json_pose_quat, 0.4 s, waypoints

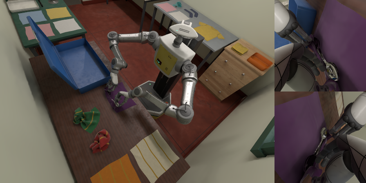R 653 -97 840, 63 -16 -76, 11 99 -11, 31, tips 15 27 134, 26 74 135, 7 75 135, -11 43 72. L 655 81 840, 64 15 -76, -10 99 11, 31, tips 15 -27 134, 26 -75 135, 6 -74 135, -11 -44 71. Base. Camera 905 474 1776, -40 -36 -84, -81 58 14
{"right": {"position": [0.653, -0.097, 0.840], "rotation": [0.340, 0.035, 0.937, -0.071], "gripper": 0.031, "thumb": [0.015, 0.027, 0.134], "index": [0.026, 0.074, 0.135], "middle": [0.007, 0.075, 0.135], "ring": [-0.011, 0.043, 0.072]}, "left": {"position": [0.655, 0.081, 0.840], "rotation": [0.341, -0.031, 0.937, 0.069], "gripper": 0.031, "thumb": [0.015, -0.027, 0.134], "index": [0.026, -0.075, 0.135], "middle": [0.006, -0.074, 0.135], "ring": [-0.011, -0.044, 0.071]}, "base": [0.000, 0.000, 0.000]}

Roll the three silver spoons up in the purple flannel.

{"right": {"position": [0.632, -0.098, 0.863], "rotation": [0.225, 0.023, 0.973, -0.050], "gripper": 0.037, "thumb": [0.015, 0.024, 0.134], "index": [0.026, 0.077, 0.135], "middle": [0.007, 0.078, 0.135]}, "left": {"position": [0.634, 0.089, 0.863], "rotation": [0.226, -0.020, 0.973, 0.046], "gripper": 0.036, "thumb": [0.015, -0.024, 0.134], "index": [0.026, -0.077, 0.135], "middle": [0.006, -0.078, 0.135]}}
